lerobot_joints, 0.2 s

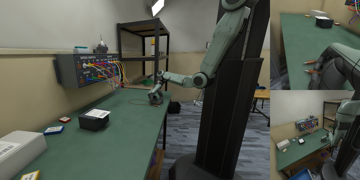R joints 103 11 83 43 -109 -64, 131 -382 800, 16 41 -90, 93 -36 0, 0, tips 22 41 128, 25 67 130, 8 53 80, -13 50 72. Torso joints 687. Base. Camera 868 90 1173, -69 -67 -28, -69 73 -3
{"j1.pos": 103.3, "j2.pos": 11.3, "j3.pos": 83.1, "j4.pos": 42.6, "j5.pos": -108.5, "j6.pos": -64.3, "grip.pos": 0, "thumb_x.pos": 22.5, "thumb_y.pos": 40.7, "thumb_z.pos": 127.9, "index_x.pos": 24.7, "index_y.pos": 67.0, "index_z.pos": 130.0, "middle_x.pos": 8.3, "middle_y.pos": 52.6, "middle_z.pos": 80.1, "ring_x.pos": -13.3, "ring_y.pos": 49.8, "ring_z.pos": 71.8, "t1.pos": 686.7, "forward.pos": 0.0, "left.pos": 0.0, "turn_left.pos": 0.0}

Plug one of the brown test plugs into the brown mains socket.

{"j1.pos": 102.4, "j2.pos": 11.0, "j3.pos": 88.0, "j4.pos": 43.3, "j5.pos": -109.9, "j6.pos": -58.6, "grip.pos": 0, "thumb_x.pos": 22.6, "thumb_y.pos": 44.2, "thumb_z.pos": 126.5, "index_x.pos": 25.3, "index_y.pos": 63.6, "index_z.pos": 128.4, "middle_x.pos": 8.3, "middle_y.pos": 53.6, "middle_z.pos": 77.2, "ring_x.pos": -13.2, "ring_y.pos": 50.4, "ring_z.pos": 69.3, "t1.pos": 686.8, "forward.pos": -0.1, "left.pos": 0.0, "turn_left.pos": 0.0}
